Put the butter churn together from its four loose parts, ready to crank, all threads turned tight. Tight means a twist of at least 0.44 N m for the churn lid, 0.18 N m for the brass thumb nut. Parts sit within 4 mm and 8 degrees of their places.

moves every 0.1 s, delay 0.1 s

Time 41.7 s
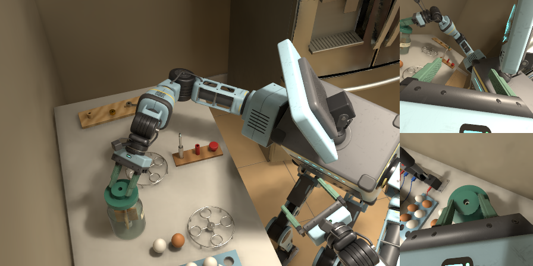C548 R432796452462569438415500552053e478779556 L563756422452507588581465547110e622821384

R500505500
R500506500
R500506500
R501505500
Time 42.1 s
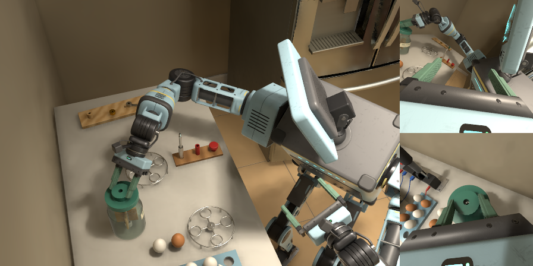C548 R432798452462569438415500552053e478779557 L563756422452507588581465547110e622821384

R501505500
R500505501
R499505501
R500505500
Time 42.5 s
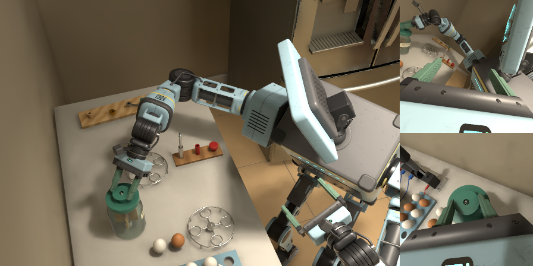C548 R433801452462569438415500552053e478780557 L563756422452507588581465547110e622821384

R500506500
R500506500
R500506500
R500505500
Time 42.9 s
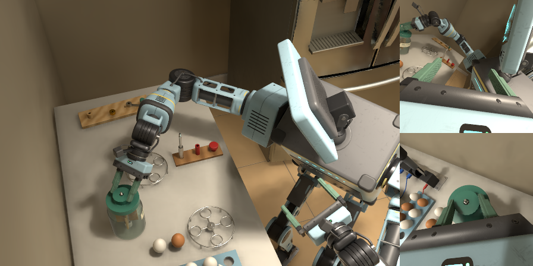C548 R432803452462569438415500552053e478781558 L563756422452507588581465547110e622821384

R500505500
R500505500
R500506500
R500500500
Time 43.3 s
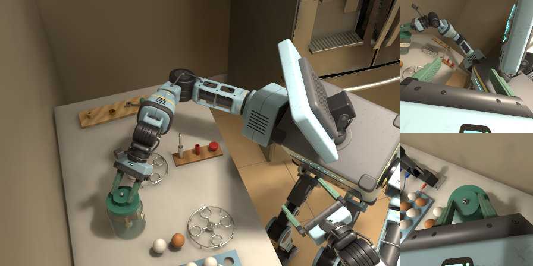C548 R432804452462569438415499552054e478781558 L563756422452507588581465547110e622821384

hold
hold
hold
hold
hold
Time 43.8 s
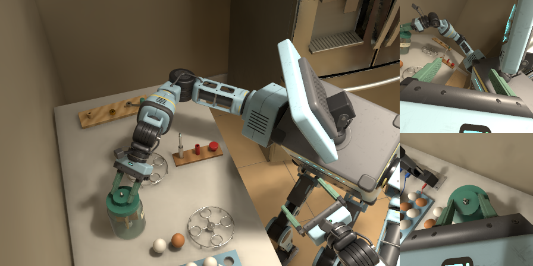C548 R432804452462568438415499552053e478781558 L563756422452507588581465547110e622822384

R500501501500504499500
R500502501500508499500
R500502501500516499500
R500503501500524498500
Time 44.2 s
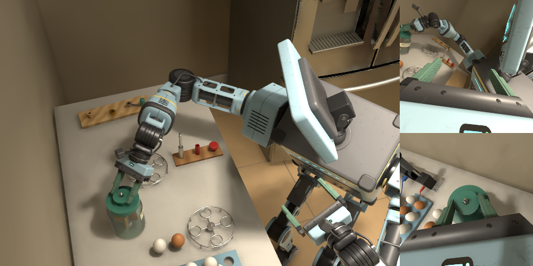C548 R432804452456568442419499559053e478781557 L563756422453507588581465547110e622821384

R500503501500529498500
R500503500500530499500
R500503500500524499500e495494478
R500503500500515499519
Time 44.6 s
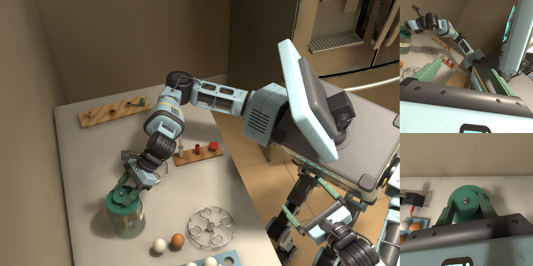C548 R432804453436568464450499587053e476777550 L563756422453507588581465547110e622821384

R499502500500508499500
R499501499500502499500
R501498499501494497500
R502498498503486493500
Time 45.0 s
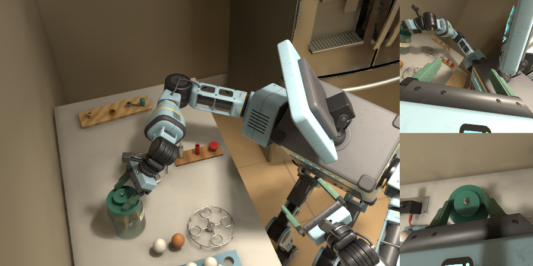C548 R432805453434569470458499591072e475776545 L563756422452507588581465547110e622822384

R502499498507476489500
R503499497510469486500
R503498497513465486500
R503498498515464488500
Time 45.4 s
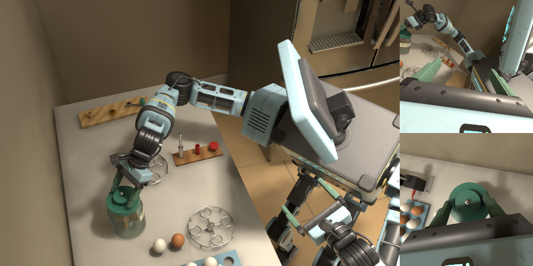C548 R433805452462583460427499568072e476775547 L563756422452507588581465547110e622822384

R503500500517463490500
R503502502519460492500
R501502503521458495500
R499503503522458499500e502492449
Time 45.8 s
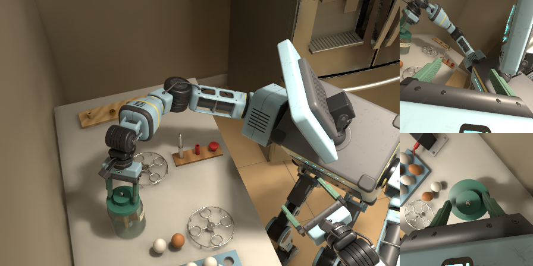C548 R434805452496596473401500516072e475770534 L563756422452507588581465547110e622822384

R498503503519456502500
R498503503514453504500
R498501503508450504500
R499500502503447503500e500502494
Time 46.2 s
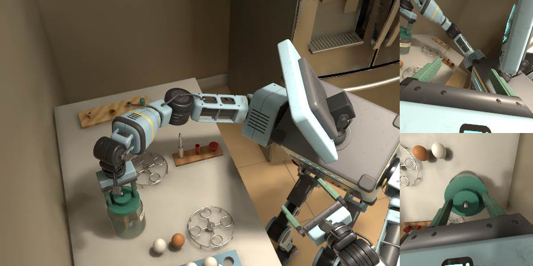C548 R434806453502600498413501450072e477767516 L563756422453507588581465547110e622822384

R499500501500445502500
R499501500499444501500
R499500500500444500500
R500500500500444500500e499504497
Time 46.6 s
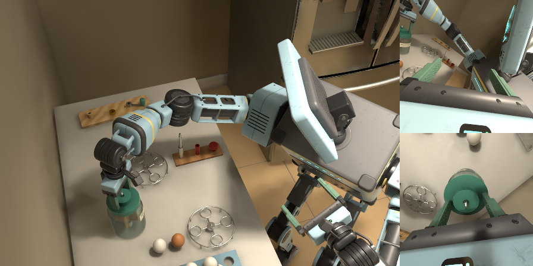C548 R433806454501600500479500402072e477767515 L563756422453507588581465547110e622821384

R500500499499444500500
R500501500499446500500
R500500500499454500500
R500500500500467501500
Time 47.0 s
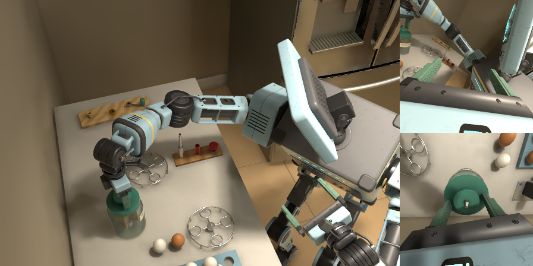C548 R433806454501600500557499418072e477768514 L563756422452507588581465547110e622821384

R500500500500481501500
R500500500500492500500
hold
R500500500
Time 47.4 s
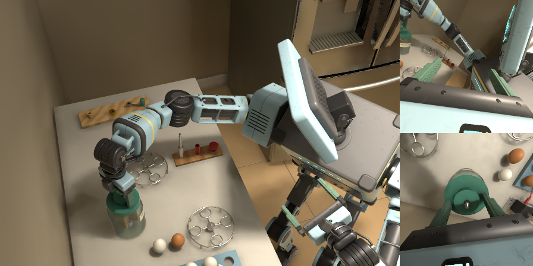C548 R433806454501600500575499434072e477768514 L563756422452507588581465547110e622821384

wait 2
R501501500500500500495
R501502500500500500490
R501503501
R500504501
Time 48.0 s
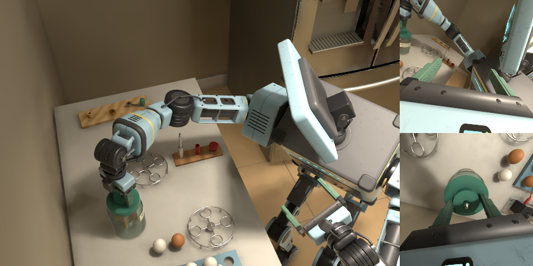C548 R434806454501600500575499434062e477768515 L563756422452507588581465547110e622821384

hold
hold
R501500500501500501460
R501500500501500501460
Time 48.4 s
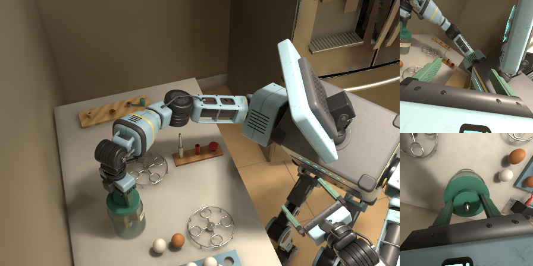C548 R433807454501600500575499434062e477768515 L563756422452507588581465547110e622821384

R500500500500500500490
R499500501500500500490
R500500500500500500490
hold
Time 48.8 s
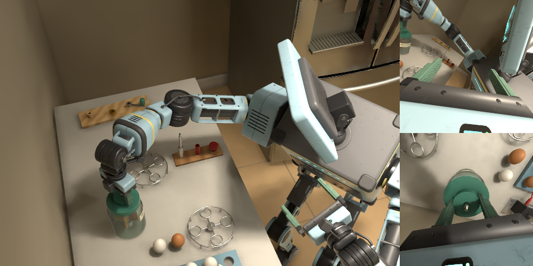C548 R434807454501600500575500434055e477768515 L563756422452507588581465547110e622821384

hold
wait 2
R500501500500509500500
R500504500500525500500
R500507500501536500500
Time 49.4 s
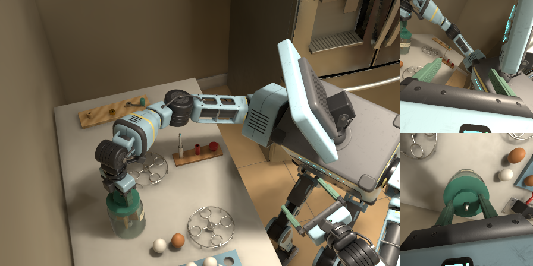C548 R434807454501600500572500430055e477768515 L563756422453507588581465547110e622821384

R500510500501540500500
R500513501501540500500
R500516501501540500500
R500518501501540499500
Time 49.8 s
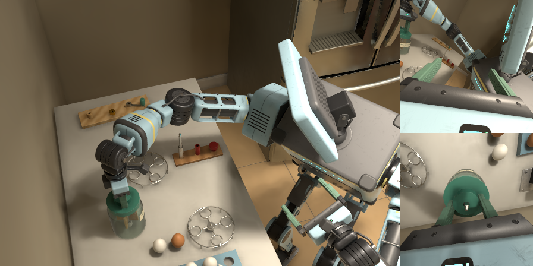C548 R434807454500600500523500403055e477767516 L563756422453507588581465547110e622821384

R500519501501540499500
R500521501501540499500
R500521501501540499500
R500521501501540498500
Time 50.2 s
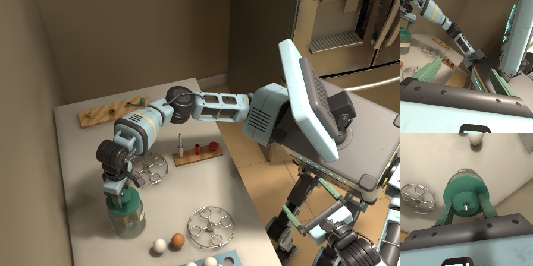C548 R434807454499600499464499407055e477765516 L563756422452507588581465547110e622822384

R500522501501540498500
R500522501501540498500
R500521501502539498500
R500521501502539498500
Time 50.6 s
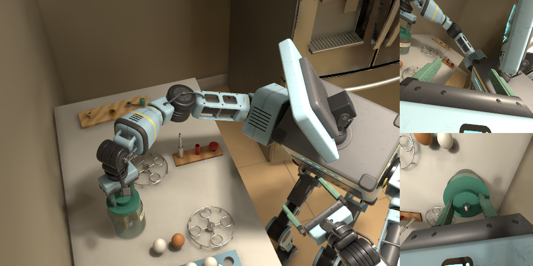C548 R434808454499600499418498443055e478764516 L563756423452507588581465547110e622822384

R500521501501540498500
R500521502501540498500
R501522502501540498500
R501522501502540498500
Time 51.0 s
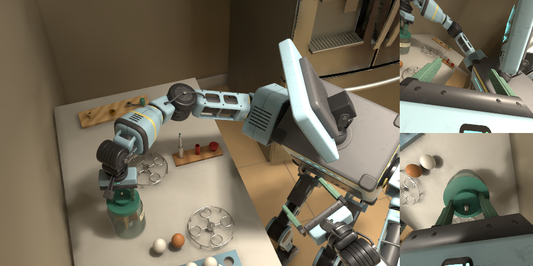C548 R434808453499600499400499499055e478762516 L563756422452507588581465547110e622822384

R501522501502540498500
R501522502502540498500
R501522502501540498500
R501523502501540498500
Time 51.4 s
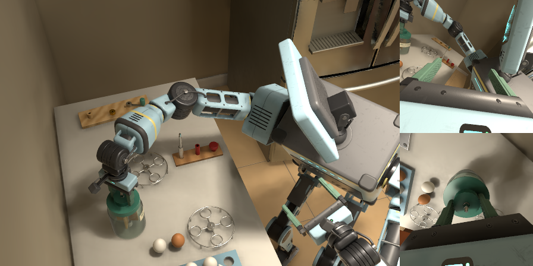C548 R433808453499600499417499556055e479760516 L563756422452507588581465547110e622822384

R501523501501540497500
R501522501501540497500
R501522501501540497500
R501523501501539497500
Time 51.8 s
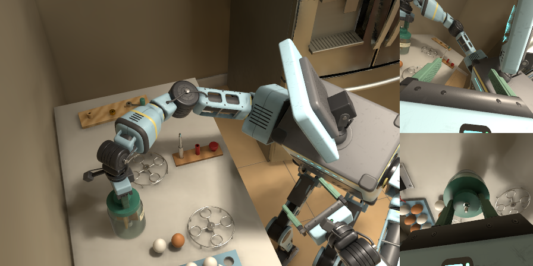C548 R433808454498600500463500593055e480759515 L563756423452507588581465547110e622822384

R501523501500539497500
R501522501500540497500
R501522501500540497500
R501522501500540497500
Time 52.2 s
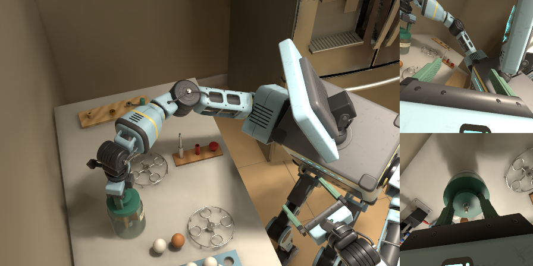C548 R433808454498600500521500598055e481757514 L563756422452507588581465547110e622822384

R501523501500540498500
R501523501500540498500
R501522501500540498500
R501522501500540499500
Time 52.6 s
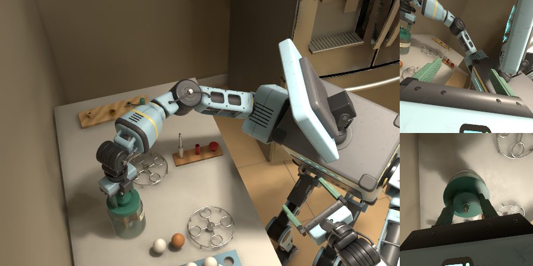C548 R434809454499600500573500569055e482755513 L563756423452507588581465547110e622821384

R501523501500535499500
R500523501500524499500
R500523501500516499500
R500522501500513499500
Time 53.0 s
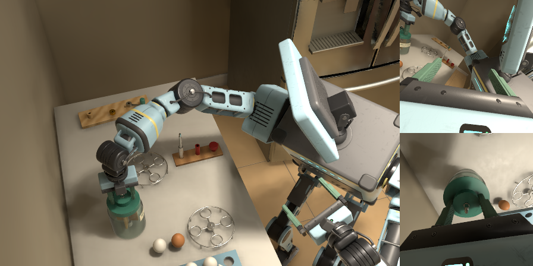C548 R434809454499600500597501523054e483753512 L563756423452507588581465547110e622821384

R500522501500513499500
R500523501500513499500
R500523501500513499500
R500523501500514499500
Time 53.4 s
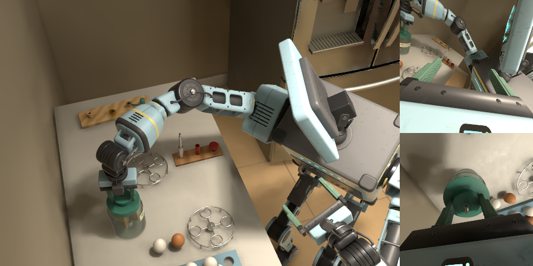C548 R434809454499600500600501507054e483752512 L563756423452507588581465547110e622821384

R500523501500513499500
R500523501500509499500
R500523501501507499500
R500522501501506499500
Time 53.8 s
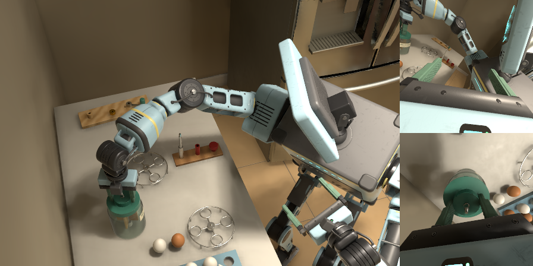C548 R434809454499600500600501492054e484752512 L563756423452507588581465547110e622821384

R498502499500500500500
hold
hold
hold
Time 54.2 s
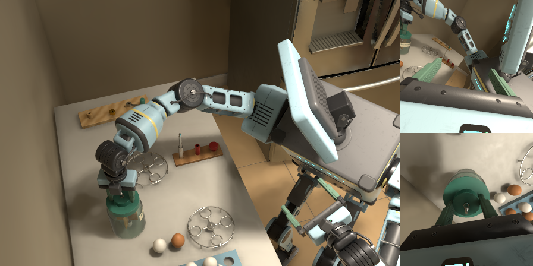C548 R433809454500600500600500490055e484751512 L563756422452507588581465547110e622821384

hold
R499502499500500500518
R499501499
R499499499
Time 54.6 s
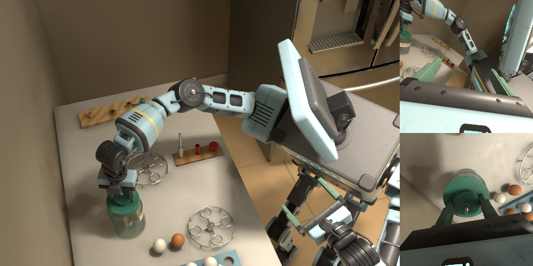C548 R433809454500600500600500490057e484751512 L563756422452507588581465547110e622821384

hold
hold
hold
hold
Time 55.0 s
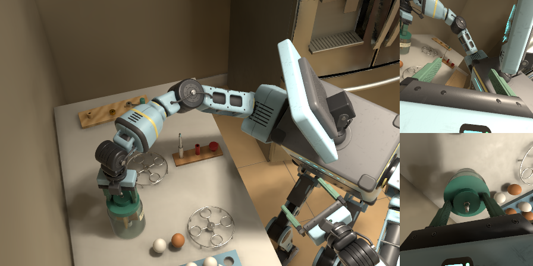C548 R433808453500600500600500490073e484751511 L563756422452507588581465547110e622821384

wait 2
R501496501
R503492502
R505485503
R506479506501499500500
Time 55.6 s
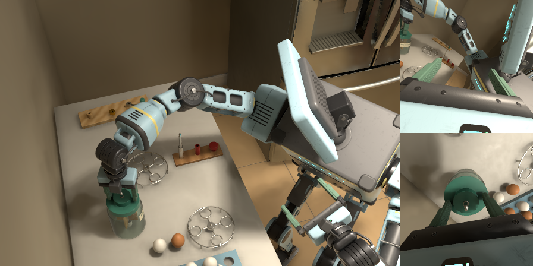C548 R434806454500600500600500490073e484750512 L563756422453507588581465547110e622821384

R509476513502497500500
R511478522503495499497
R511484535505492499500
R512491545507489500496e502491539
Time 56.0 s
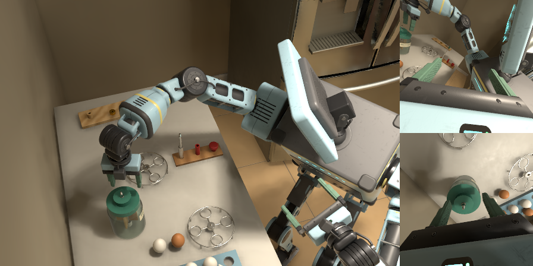C548 R438796461500600503600500496070e486744518 L563756422453507588581465547110e622821384

R512498554509487500500e502495546
R511502558510485501500e503499548
R510504560511484501500
R509506560511484501495
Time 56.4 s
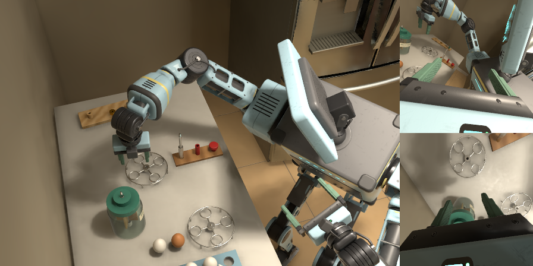C548 R443795485496599516599501517068e488742537 L563756422453507588581465547110e622821384

R508508560510485502500
R506509560510485503500
R505509556510486503500
R504510550509487503500e510522542
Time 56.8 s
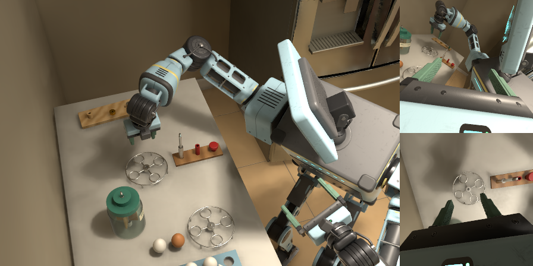C548 R445799511487595529592501539063e490747560 L563756422453507588581465547110e622822384

R502510546508488504496e514517537
R501511543507489504500e521502531
R502511542507490503500e528488526
R501511545507489504500e533486526
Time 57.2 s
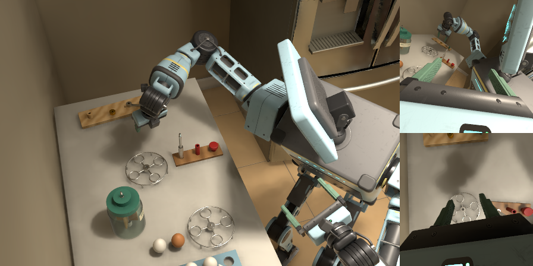C548 R446803531476590535583501556059e497753577 L563756422452507588581465547110e622821384

R500514549507488505500
R500517552507487506495
R499519554507486506500
R499521555507486506500
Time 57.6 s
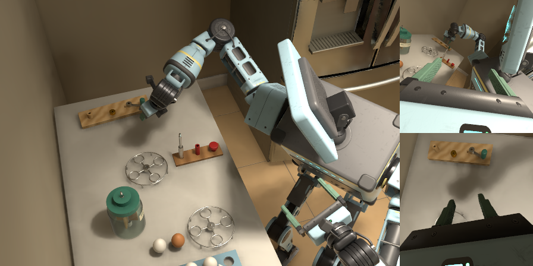C548 R446810552461584538571501571054e512749589 L563756422453507588581465547110e622821384

R498522554506486507500
R497523553505486507496
R496524552505486507500
R496523547505488507500
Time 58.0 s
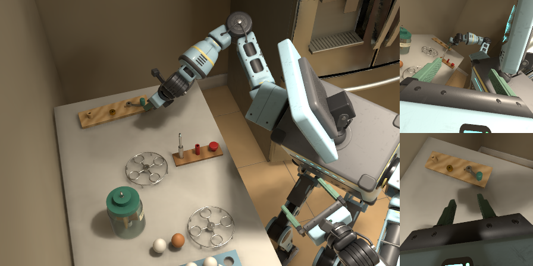C548 R444820576445576535554500584050e530747598 L563756422452507588581465547110e622821384

R496520540504490507500
R497515531502492505500
R498510520501494503500
R499506511501497502500
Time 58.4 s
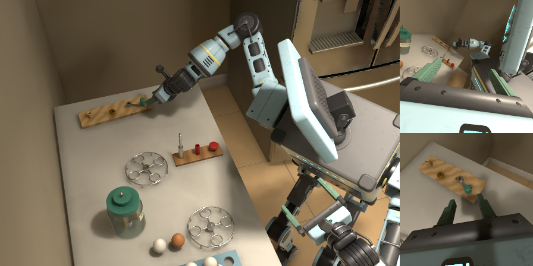C548 R443828592434569529540500591050e540751603 L563756422452507588581465547110e622821384

hold
hold
hold
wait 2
R496503501
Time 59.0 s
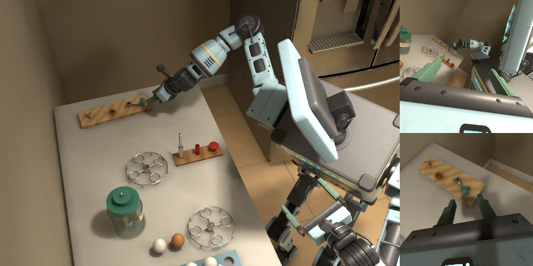C548 R442829593432568529539500592050e541753604 L563756422452507588581465547110e622821384

R491507503
R485512505
R481517507500500500492
R481517507
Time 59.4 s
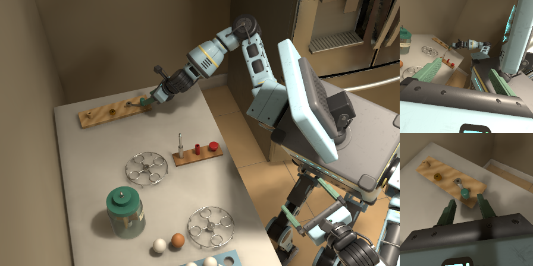C548 R439832595432568528539500592050e537755604 L563756422452507588581465547110e622821384

R483515506500500500492
R489510504
R494505503
R498502501
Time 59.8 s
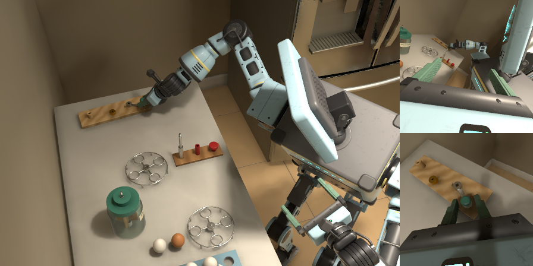C548 R431838597433568528539500592038e530760604 L563756422452507588581465547110e622821384

hold
hold
R500500500500500500462
hold
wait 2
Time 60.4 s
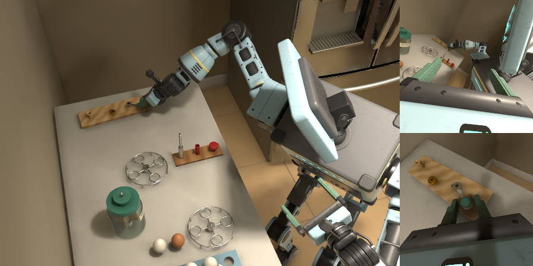C548 R431839597433568528539500592038e530761604 L563756422452507588581465547110e622821384

hold
hold
hold
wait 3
R500496501
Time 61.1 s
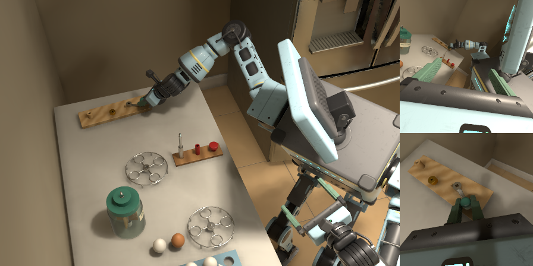C548 R431839597433568528539500592020e530761604 L563756422453507588581465547110e622821384

R500492500
R498487495
R494483487
R490481477
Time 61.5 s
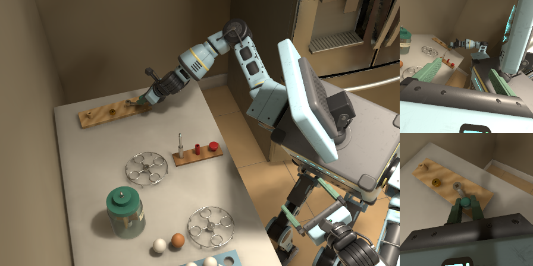C548 R430835596433568528539500592020e530759604 L563756422453507588581465547110e622821384

R486481466
R483482456
R481483449501499501500
R482484446
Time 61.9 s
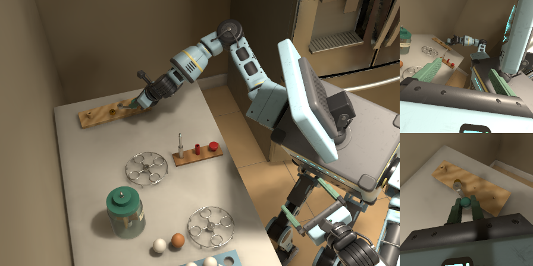C548 R424826580433568528539500592020e524757600 L563756422452507588581465547110e622821384

R485484445500499500500
R488484444
R490484444500499500500
R493483443
